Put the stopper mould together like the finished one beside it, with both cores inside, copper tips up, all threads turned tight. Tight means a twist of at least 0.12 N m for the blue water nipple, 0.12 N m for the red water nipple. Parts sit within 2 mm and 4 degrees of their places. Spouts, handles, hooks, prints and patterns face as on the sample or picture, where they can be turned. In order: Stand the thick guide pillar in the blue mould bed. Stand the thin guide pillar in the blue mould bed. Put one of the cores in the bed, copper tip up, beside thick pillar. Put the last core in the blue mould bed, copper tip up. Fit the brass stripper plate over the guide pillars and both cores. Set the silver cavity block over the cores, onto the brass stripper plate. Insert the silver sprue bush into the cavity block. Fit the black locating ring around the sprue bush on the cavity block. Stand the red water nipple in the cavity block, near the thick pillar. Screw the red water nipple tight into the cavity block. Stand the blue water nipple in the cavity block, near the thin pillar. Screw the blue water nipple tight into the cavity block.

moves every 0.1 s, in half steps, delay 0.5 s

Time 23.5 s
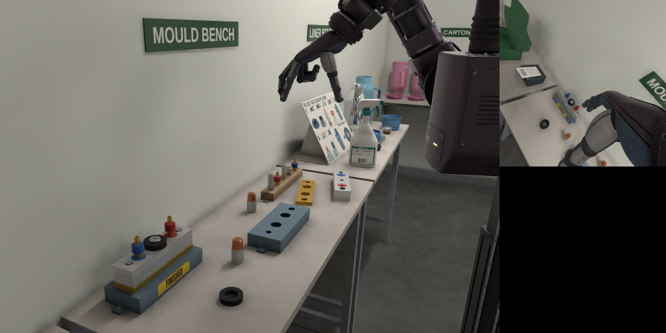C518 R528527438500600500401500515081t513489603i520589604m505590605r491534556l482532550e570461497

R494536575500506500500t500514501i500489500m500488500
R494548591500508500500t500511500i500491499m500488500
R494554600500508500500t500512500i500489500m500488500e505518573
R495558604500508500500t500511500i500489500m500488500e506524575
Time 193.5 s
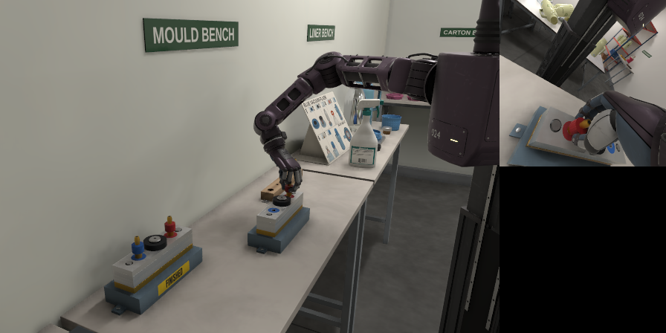C518 R529608532497600498563500422017t510524604i520554605m505553603r492533552l483533547e562526567

R505500497498588501500t506512497i499493498m500497499l500501499
R505500497498578501500t506511497r500501499
R506500494500568500500t505512497l500501499e528502509
R506500494500564500500t505513496i499492498r500501499e517498506
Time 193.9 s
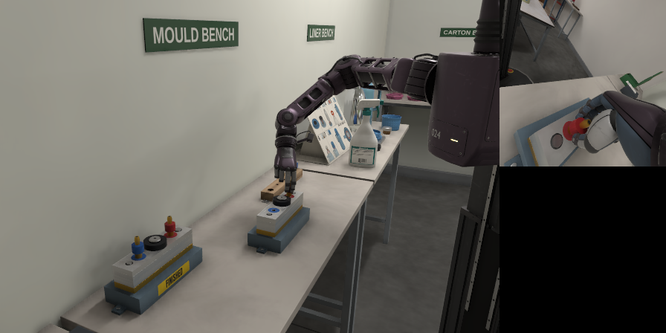C518 R529608532497600501490501401017t510525604i520555605m505553604r492533550l482533545e579529578

R506500494500566500500t504514495i499490497m501496498e509498504
R504500495500568500500r500501499
R503500494501570502500t504516495i499489497m500494498
R503500494501580502500t505517495
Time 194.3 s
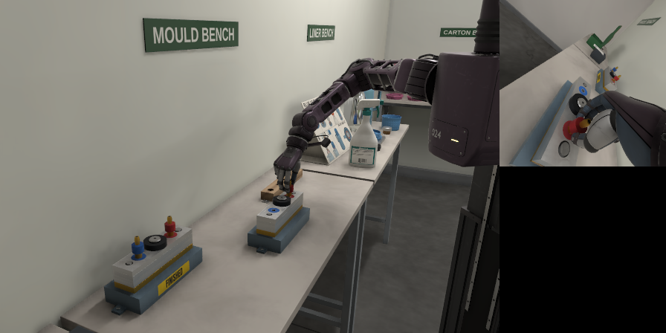C518 R529608533498600502437500422017t511525604i520556605m504554604r492534548l482534543e591531582

R503498494501596502500t505517494i498488496m500493498e447502484
R502498495501598502500
R499498494501584502500t504516495m500494498e438510475
R499498494501558502500t504515495i498489497m500495498
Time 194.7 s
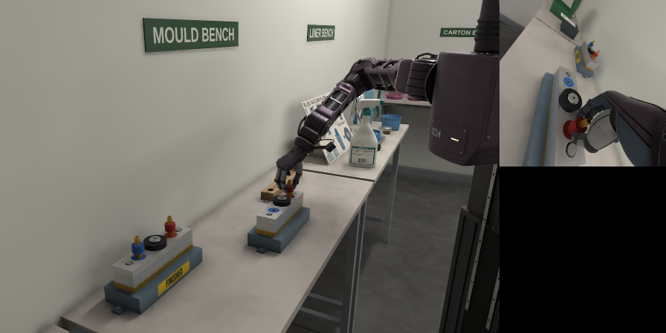C518 R530608533499600503410501457017t511525604i520556605m505554604r492535547l482535543e593531582

R502498495i498490497m500496498
R500498496500508500500t503514496m500497499
Rt503513496i499491497
R500498496
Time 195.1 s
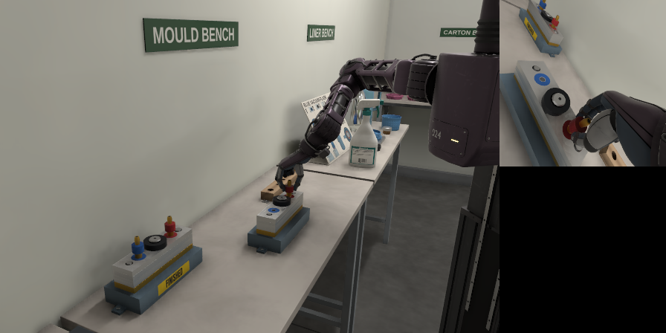C518 R530608533501600504401500517017t512525604i520556605m505553604r492536547l482535543e584532580

Rt502511497i499493498m500497499
Rt501504499i500498499m500499499
R500498496500496500500t500499500i500501500m500501500
R500498496500490500500t500497500i500503500m500503500
